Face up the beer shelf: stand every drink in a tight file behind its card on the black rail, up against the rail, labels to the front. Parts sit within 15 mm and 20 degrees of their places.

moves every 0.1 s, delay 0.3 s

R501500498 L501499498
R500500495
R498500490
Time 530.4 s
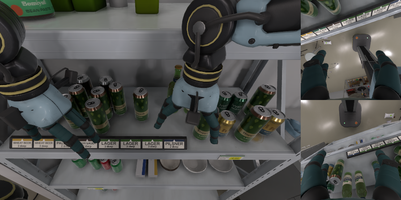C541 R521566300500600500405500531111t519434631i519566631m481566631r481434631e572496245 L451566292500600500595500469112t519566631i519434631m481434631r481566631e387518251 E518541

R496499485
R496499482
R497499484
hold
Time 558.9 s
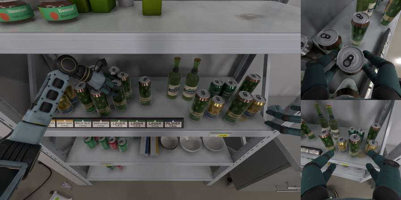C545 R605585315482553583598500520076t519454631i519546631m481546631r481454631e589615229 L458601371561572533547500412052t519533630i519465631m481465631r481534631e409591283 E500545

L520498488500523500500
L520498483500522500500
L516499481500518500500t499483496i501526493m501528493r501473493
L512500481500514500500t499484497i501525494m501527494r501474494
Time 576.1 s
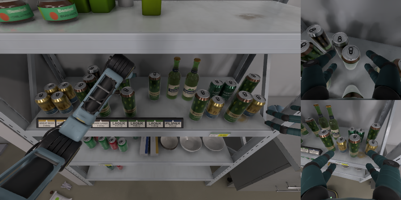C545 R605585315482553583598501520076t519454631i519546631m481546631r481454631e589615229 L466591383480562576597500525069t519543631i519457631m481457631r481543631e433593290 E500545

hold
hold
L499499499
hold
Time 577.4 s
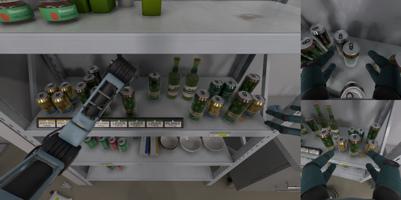C545 R605585315482553583598501520076t519454631i519546631m481546631r481454631e589615229 L467592380480562576597500526077t519547631i519454631m481453631r481546631e433594290 E500545

L496514506
hold
L498502499500500500500
Le498497502
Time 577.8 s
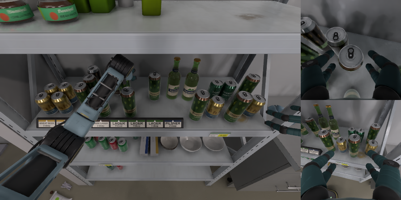C545 R605585315482553583598501520076t519454631i519546631m481546631r481454631e589615229 L464601391482570569597501525078t519547631i519454631m481453631r481547631e436591292 E500545

hold
hold
hold
hold
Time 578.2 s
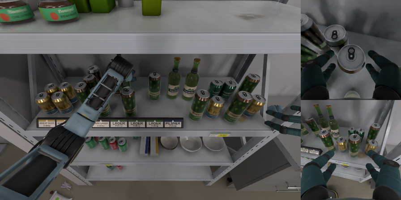C545 R605585315482553583598501520076t519454631i519546631m481546631r481454631e589615229 L463603392482571568597500525078t519547631i519454631m481453631r481547631e436591292 E500545

Lt500488500i500512500m500512500r500489500
hold
L499499499t500488500i500512500m500512500r500489500
Lt500498500i500503500m500503500r500498500
Lt500493499i500510499m500510499r500490499
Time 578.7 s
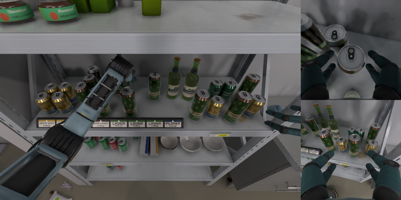C545 R605585315482553583598501520076t519454631i519546631m481546631r481454631e589615229 L463603392482571568597500525074t519545631i519455631m481454631r481545631e436590292 E500545

Lt500486498i500522496m500520496r500480496
Lt500481496i500529493m500528493r500472493
Lm500526494r500474494
L498498499500500499500
L498496499
L498493499499500499500
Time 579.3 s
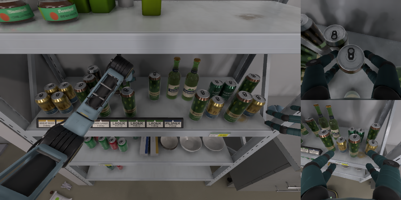C545 R605585315482553583598501520076t519454631i519546631m481546631r481454631e589615229 L463603392482571568597501525054t519535631i519465631m481466631r481535631e436590292 E500545

L499491499499500499500
L500491498
L500493497
L499494496
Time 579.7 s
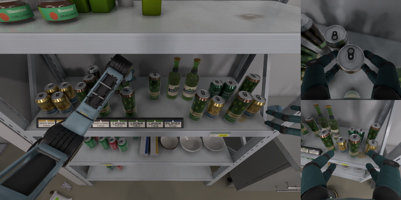C545 R605585315482553583598501520076t519454631i519546631m481546631r481454631e589615229 L463603392483572567597500525054t519535630i519465631m481467631r481533631e436590292 E500545

hold
hold
L499498498
L499498498500500500500
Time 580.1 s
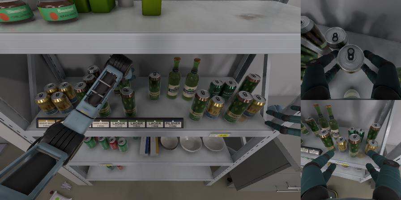C545 R605585315482553583598501520076t519454631i519546631m481546631r481454631e589615229 L463601392483572567597500525054t519535630i519465631m481467631r481533631e436589293 E500545

L500498498499500500500
L500497497498500499500
L500497497496500499500
L499497497496500499500
L499497497496500499500
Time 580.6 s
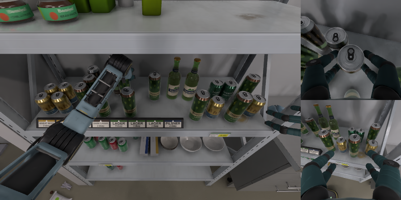C545 R605585315482553583598501520076t519454631i519546631m481546631r481454631e589615229 L463601392483572567597500525054t519535630i519465631m481467631r481533631e436589293 E500545

L499497497497500499500
L499498498498500499500
L499498498
hold
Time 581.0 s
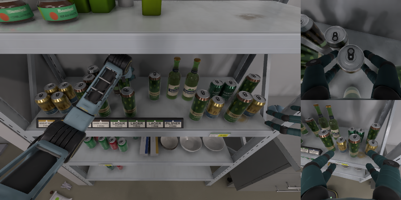C545 R605585315482553583598501520076t519454631i519546631m481546631r481454631e589615229 L463601391484576563597500525054t519535630i519465631m481467631r481533631e437587294 E500545

hold
L507497497500503500500
L515497497500506500500
L522498497500509500500
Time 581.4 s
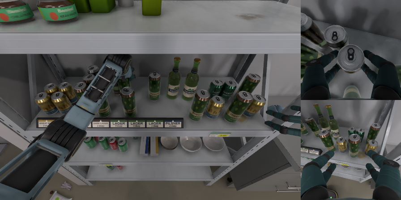C545 R605585315482553583598501520076t519454631i519546631m481546631r481454631e589615229 L464601391484577562597500525054t519535630i519465631m481468631r481533631e438586294 E500545

L527498497500511500500
L531498497501513500500
L533498498501514500500
L529500498501512500500
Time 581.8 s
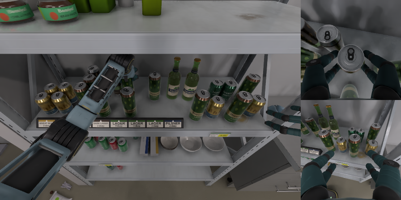C545 R605585315482553583598501520076t519454631i519546631m481546631r481454631e589615229 L469601391488577562598500518054t519535630i519465631m481468631r481533631e439586294 E500545

L522501498500510499500
L513504498
L506506498
L501505498
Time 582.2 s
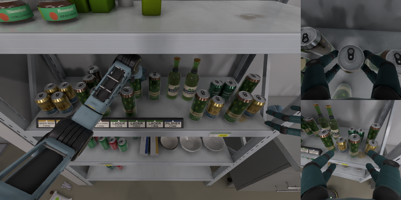C545 R605585315482553583598501520076t519454631i519546631m481546631r481454631e589615229 L480601391497577564600500504054t519535630i519465631m481468631r481533631e443585295 E500545

hold
Lt499483497i501528493m501522494r501478495
hold
hold
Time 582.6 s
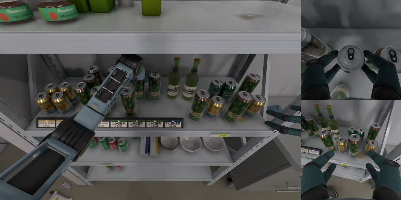C545 R605585315482553583598501520076t519454631i519546631m481546631r481454631e589615229 L483603391500577563600500500054t519535630i519465631m481468631r481533631e444586294 E500545

R491499505500501499500 L498501499t500491499i500515498m500512498r500489498
R482500512499502499500 Lt501500500i500499500m500500501r500499500
R469501522496503499500 L498500499t500502500i500498500m500498500r500502500
R460503530492504499500 Lt500504500i500496500m500496500r500504500
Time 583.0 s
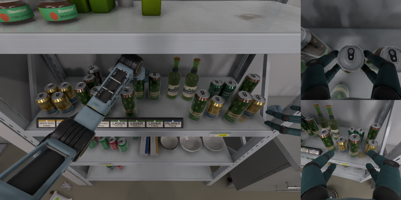C545 R605585315482553583598501520076t519454631i519546631m481546631r481454631e589615229 L483603392500577564600500500054t519535631i519465631m481468631r481533631e444586295 E500545

R452504537489505498500 L498499499t499508500i500492500m500490500r500510500
R448505540487505498500 L498498499t499508500i500492500m500490500r500511500
R446505540487506498500 L498491498502500500500t499506500i500496500m500493500r500507500
R447504539489506498500 L499484495505500500500t499501500r500502500e493500501
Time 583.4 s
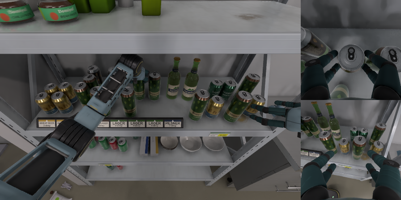C545 R597586322485557581598500517076t519454631i519546631m481546631r481454631e591614232 L482603392500577564600500500060t520538631i519462631m481465631r481535631e444586295 E500545

R447502539494506499500 L497475488510500500500t500498500
R446500539498505500500 L493470479514500500500
R445499539502505500500 L486471470516500500500
R444498539505505500500 L478475461516501500500
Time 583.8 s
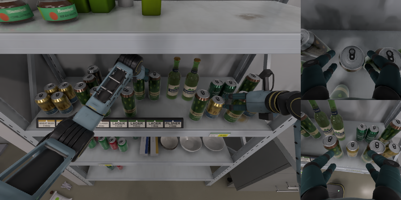C545 R578588337493570571600500510076t519454631i519546631m481546631r481454631e599607247 L482600391500575566600500500073t518545631i519456631m481457631r481544631e443586294 E500545

R445499540508506500500 L468482455513501500500
R445499540510506500500 L459488452509501500500
R445499539511505500500 L451494453503501500500e454518471
R446499538511505500500 L447497455497502500500
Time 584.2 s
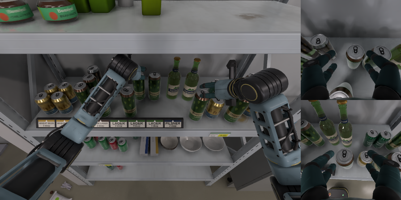C545 R560588351498569572600500503076t519454631i519546631m481546631r481454631e593604265 L478590381501562579600500499071t519543631i519456631m481457631r481544631e434593290 E500545

R449500537510505500500 L445498458493502501500
R453500535507505500500 L444498459490503501500
R462499528505504500500e470490521 L443498459489503501500
R472499520 L443498458490503501500
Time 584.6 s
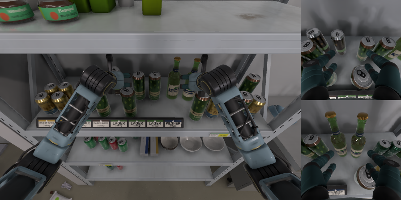C545 R543588365504561579600500496076t519454631i519546631m481546631r481454631e581603276 L462588366503559581600499497071t519543631i519456631m481457631r481544631e419601279 E500545

R484499511 L443498458492503501500e462497464
L443499457494503501500
L443499457496502501500
L443499457497502501500
